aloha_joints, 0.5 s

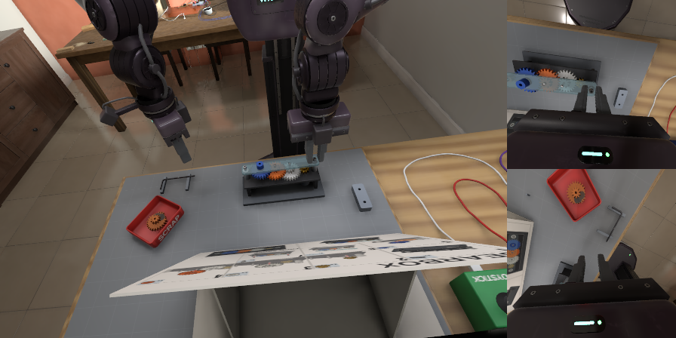R joints 124 51 -132 114 -69 13 -156, 440 -255 151, 0 0 -100, -83 -56 0, 24. L joints 103 19 -112 101 -70 9 -2, 442 42 112, -1 0 -100, -12 99 0, 14. Torso joints 730. Base. Camera 831 -26 523, -66 -13 -74, -4 99 -14
[1.796, 0.325, -1.952, 1.766, -1.225, 0.153, -0.027, 0.13, 2.159, 0.886, -2.297, 1.993, -1.198, 0.225, -2.725, 0.22, 0.730, 0.000, 0.000, 0.000]

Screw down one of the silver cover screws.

[1.799, 0.323, -1.960, 1.768, -1.216, 0.151, 1.064, 0.13, 2.157, 0.886, -2.298, 1.993, -1.196, 0.223, -2.724, 0.22, 0.731, 0.000, 0.000, 0.000]
